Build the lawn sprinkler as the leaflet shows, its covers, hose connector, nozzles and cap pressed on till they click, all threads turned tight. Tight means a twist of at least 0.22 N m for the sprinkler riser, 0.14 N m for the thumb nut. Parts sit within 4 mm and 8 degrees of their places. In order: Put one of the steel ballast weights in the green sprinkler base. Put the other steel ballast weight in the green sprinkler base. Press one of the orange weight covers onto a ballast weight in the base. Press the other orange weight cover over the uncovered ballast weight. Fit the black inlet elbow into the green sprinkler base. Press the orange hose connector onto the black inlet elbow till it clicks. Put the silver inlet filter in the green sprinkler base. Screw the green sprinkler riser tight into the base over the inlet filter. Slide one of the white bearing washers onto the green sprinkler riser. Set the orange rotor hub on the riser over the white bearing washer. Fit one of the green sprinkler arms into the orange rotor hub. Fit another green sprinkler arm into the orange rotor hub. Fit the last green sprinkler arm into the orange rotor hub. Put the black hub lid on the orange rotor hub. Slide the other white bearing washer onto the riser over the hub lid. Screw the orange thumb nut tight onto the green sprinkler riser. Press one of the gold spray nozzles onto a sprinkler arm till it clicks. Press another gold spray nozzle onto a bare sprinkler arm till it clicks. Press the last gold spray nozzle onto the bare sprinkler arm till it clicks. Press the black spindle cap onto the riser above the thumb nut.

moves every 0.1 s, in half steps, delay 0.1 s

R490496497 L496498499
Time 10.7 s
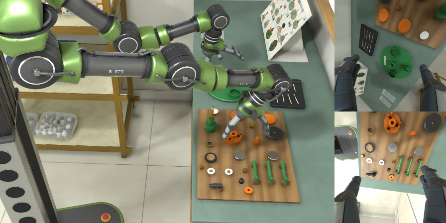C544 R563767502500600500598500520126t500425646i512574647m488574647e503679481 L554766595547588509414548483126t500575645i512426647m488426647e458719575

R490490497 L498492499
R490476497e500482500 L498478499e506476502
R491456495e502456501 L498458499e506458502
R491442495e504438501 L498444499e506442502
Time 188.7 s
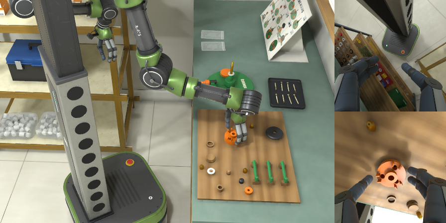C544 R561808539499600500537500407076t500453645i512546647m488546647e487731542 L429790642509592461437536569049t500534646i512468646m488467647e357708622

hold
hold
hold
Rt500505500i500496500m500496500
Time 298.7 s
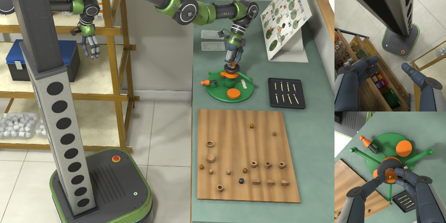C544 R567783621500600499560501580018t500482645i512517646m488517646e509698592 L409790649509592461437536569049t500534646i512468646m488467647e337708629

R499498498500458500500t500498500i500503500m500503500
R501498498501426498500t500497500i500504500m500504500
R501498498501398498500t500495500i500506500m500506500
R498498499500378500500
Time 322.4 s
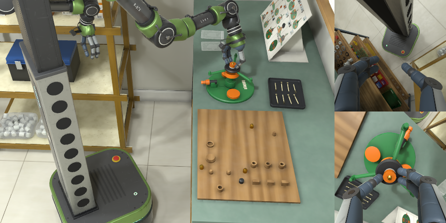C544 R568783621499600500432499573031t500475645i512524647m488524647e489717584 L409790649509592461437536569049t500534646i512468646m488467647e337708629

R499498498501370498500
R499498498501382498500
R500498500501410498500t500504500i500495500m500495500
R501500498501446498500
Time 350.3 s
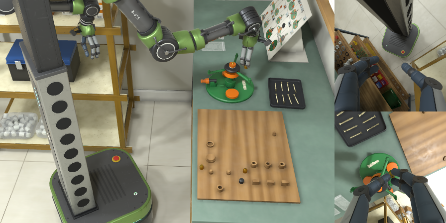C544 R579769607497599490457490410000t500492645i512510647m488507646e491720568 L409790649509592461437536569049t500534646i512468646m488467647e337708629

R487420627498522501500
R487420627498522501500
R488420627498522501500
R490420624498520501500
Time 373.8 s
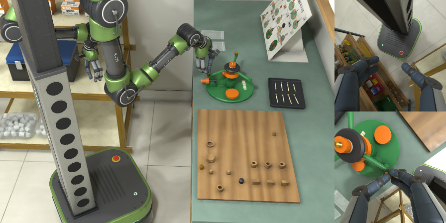C544 R540789617521598497438511422000t500492644i512506646m488508647e452766557 L408824649510592461438536569049t500534646i512468646m488467647e337741629

R501532498501500498500
R502534499501500498500
hold
R501526498
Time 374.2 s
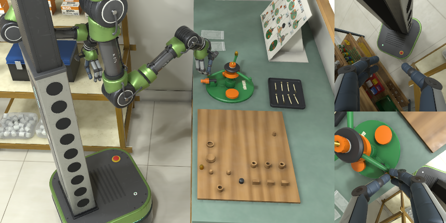C544 R540791617525597498439514422000t500491644i512506646m488507647e450766556 L408824649510592461438536569049t500534646i512468646m488467647e337741629

hold
hold
hold
hold
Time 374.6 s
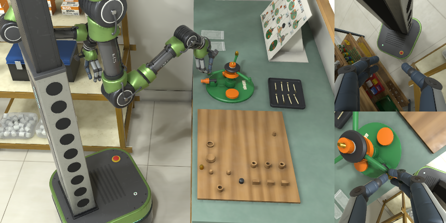C544 R541789617527596499439516423001t500487645i512504645m488507646e450766556 L408824648510592461438536569049t500534646i512468646m488467647e337741629

Rt500512496
hold
hold
hold
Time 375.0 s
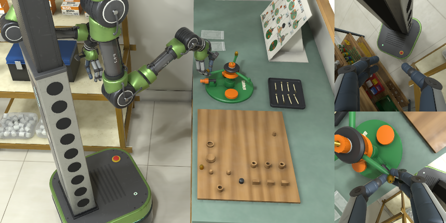C544 R541792617526597499439515422003t500487645i512507647m488507647e450766555 L408824649509592461437536569049t500534646i512468646m488467647e337741629

R497508495498502506500
R497500495
R497492495497500510500
R497486497497500512500t500507498m500495498
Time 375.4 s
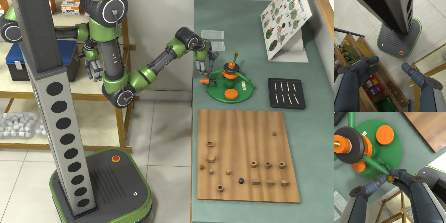C544 R541792617525597498439514422004t500487645i512507647m488507647e450766556 L408824649509592461437536569049t500534646i512468646m488467647e337741629

R499482498497500512500t500502499i500499499m500498499
R500480500t500499500i500501500m500500499
R500484500498502506500t500498500i500502500m500501500
R500488500498502506500t500497500i500503500m500503500
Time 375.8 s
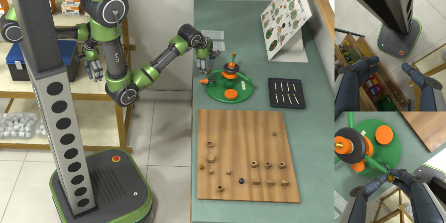C544 R541789617519598497438510422006t500486646i512508647m488508647e453766558 L409824649509592461437536569049t500534646i512468646m488467647e337741629

Rt500496500i500504500m500504500
R501496498499500502500t500492499i500511499m500512499
Rt500494500i500509500m500509500
Rt500499500i500506500m500506500
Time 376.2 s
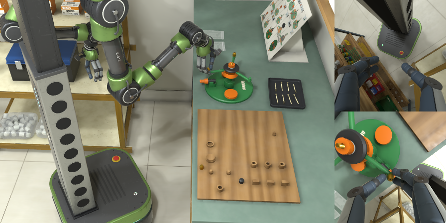C544 R541788617517599496437508422016t500481646i512513647m488513647e455766559 L409824649509592461437536569049t500534646i512468646m488467647e337741629

R498500499
hold
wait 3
R500502500
hold
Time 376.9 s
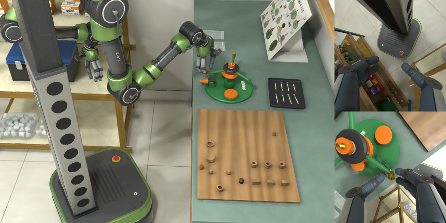C544 R541788617517598496438508422023t500479646i512519647m488519647e455766559 L409824649509592461437536569049t500534646i512468646m488467647e337741629

hold
hold
R500490500500500506500
R504482501499500512500
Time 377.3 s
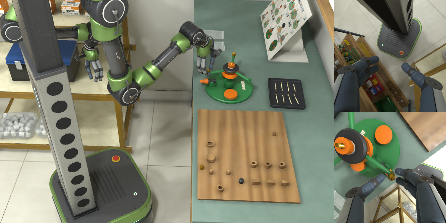C544 R541788617517598496438508422023t500479646i512519647m488519647e455766559 L409824649509592461437536569049t500534646i512468646m488467647e337741629

R508470502497500520500
R510462503496500524500
R508454500495500519500
R502450499t500501500i500499500m500499500
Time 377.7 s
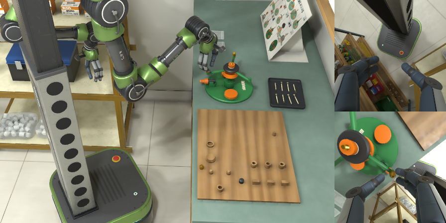C544 R542783617506600495437500422023t500479646i512519647m488519647e461765563 L409824649509592461437536569049t500534646i512468646m488467647e337741629

R497444487499502504500
R494446469499506502500
R491466433501512502500
R490494400501518502500
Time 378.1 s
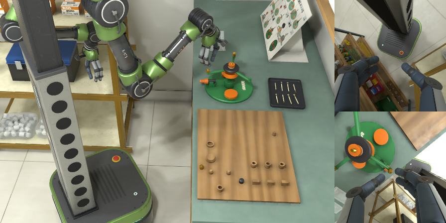C544 R542775615503600494436497423021t500480646i512518647m488518647e466763565 L409824649509592461437536569049t500534646i512468646m488467647e337741629

R486518376501520502500
R484528367499522502500
R483530365499522502500
R483530365499524502500
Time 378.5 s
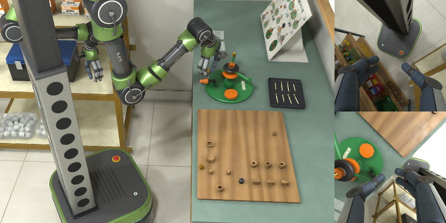C544 R540777595501600494428497431021t500480646i512518647m488518647e460765559 L409824649509592461437536569049t500534646i512468646m488467647e337741629

R484532365499524502500
R484532365499524502500
R484532365499522502500
R484532365499522502500
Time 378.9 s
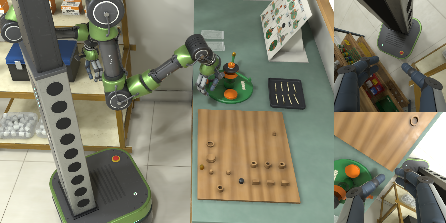C544 R537782573499600495419496441021t500480646i512518647m488518647e449766554 L409824649509592461437536569049t500534646i512468646m488467647e337741629

R484532365499524502500
R484530367499524502500
R484532367499524502500
R484532367499524502500
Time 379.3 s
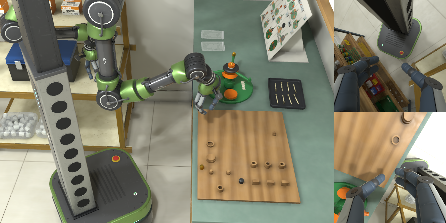C544 R535787551497600496412496453021t500480646i512518647m488518647e443766554 L409824649509592461437536569049t500534646i512468646m488467647e337741629

R484532365499522502500
R484530365499522502500
R484530365499522502500
R486530368499524502500
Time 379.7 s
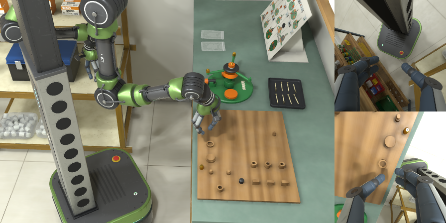C544 R532793529496600497407495464021t500480646i512518647m488518647e443766555 L409824649509592461437536569049t500534646i512468646m488467647e337741629

R486528374499522502500
R487526387499520502500
R490520408499516502500
R491516433500512500500
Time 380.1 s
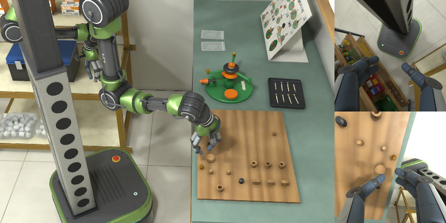C544 R530798508494600499403494476021t500480646i512518647m488518647e448766553 L409824648509592461437536569049t500534646i512468646m488467647e337741629

R494508461
R496504482
hold
hold
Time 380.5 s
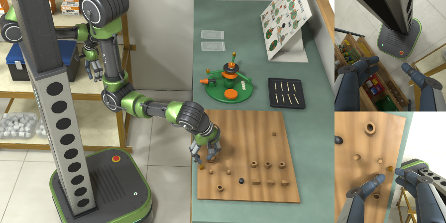C544 R529799502494600499402494480021t500480646i512518647m488518647e450766551 L409824648509592461437536569049t500534646i512468646m488467647e337741629

hold
hold
hold
R499498502
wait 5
R499510504
R497524505
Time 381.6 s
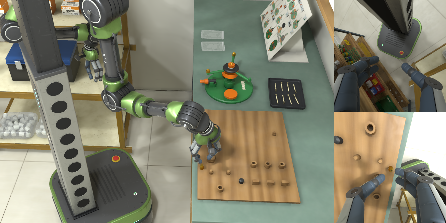C544 R529799502494600499402494480021t500480646i512518647m488518647e450766551 L409824648509592461437536569049t500534646i512468646m488467647e337741629

R497536505499500502500
R497540503
R499540502
R500536500
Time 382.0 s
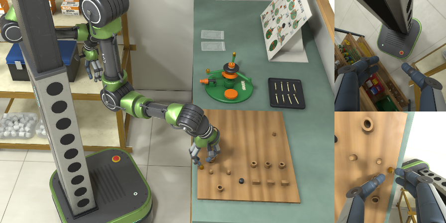C544 R529804502494600499402493480021t500480646i512518647m488518647e449766551 L409824648509592461437536569049t500534646i512468646m488467647e337741629

R500528500
R500518500
R499510502
hold
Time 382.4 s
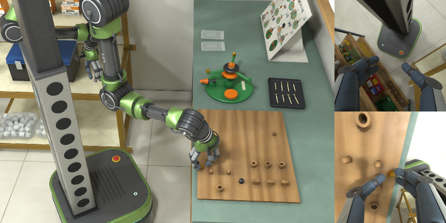C544 R529809502493600499402493480021t500480646i512518647m488518647e449766552 L409824648509592461437536569049t500534646i512468646m488467647e337741629

hold
Rt500504500i500496500m500495500
Rt500505500i500495500
R500500500t500505500i500495500m500494500
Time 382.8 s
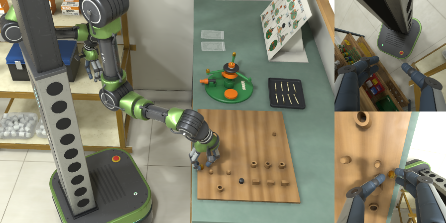C544 R529810502493600499402493480019t500481646i512517647m488518647e448766552 L409824648509592461437536569049t500534646i512468646m488467647e337741629

Rt500505500i500495500m500494500
Rt500505500i500495500m500494500
Rt500505500i500495500m500494500
Rt500505500i500495500m500494500
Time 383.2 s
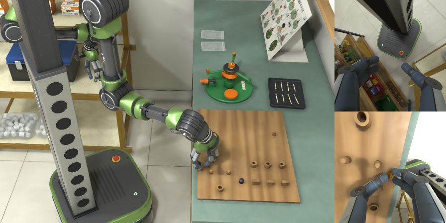C544 R529810502494600499402493480006t500488646i512511647m488511647e448766552 L409824648509592461437536569049t500534646i512468646m488467647e337741629

Rt500502499i500499499m500498499
Rt500504498i500497499m500496498
Rt500506497i500496498m500495497
hold
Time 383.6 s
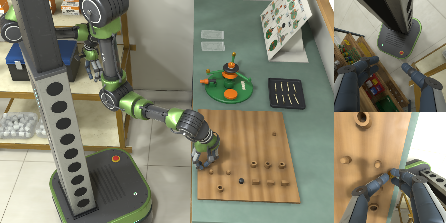C544 R529810502494600499402493480002t500489646i512509647m488508647e449766552 L409824648509592461437536569049t500534646i512468646m488467647e337741629

hold
R498488499
R499474502
R504452509500498500500i500496498
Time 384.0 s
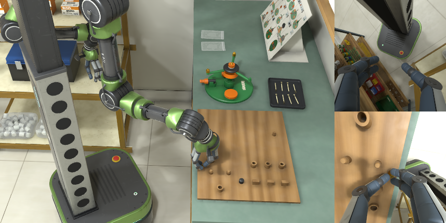C544 R529810502493600499402493480000t500491645i512509647m488507646e448766552 L409824648509592461437536569049t500534646i512468646m488467647e337741629

R512440526500494500500
R529440562502484499500
R547450595502472499500
R558460621504464499500
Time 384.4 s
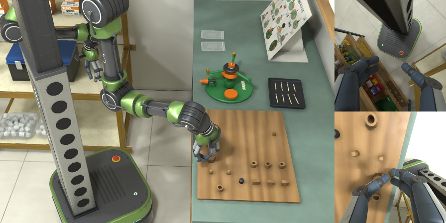C544 R531801506494600498403494477000t500491645i512509646m488507646e450766551 L409824648509592461437536569049t500534646i512468646m488467647e337741629

R564466631504462499500
R566470634504462501500
R566470634504462499500
R566470634504460499500
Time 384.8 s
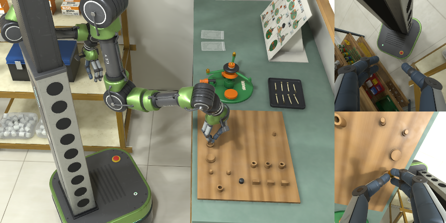C544 R541795526494600499410494458000t500491645i512509646m488507646e453766551 L409824649509592461437536569049t500534646i512468646m488467647e337741629

R566470634504460499500
R566470634504460501500
R566468634506462502500
R566468634506462502500
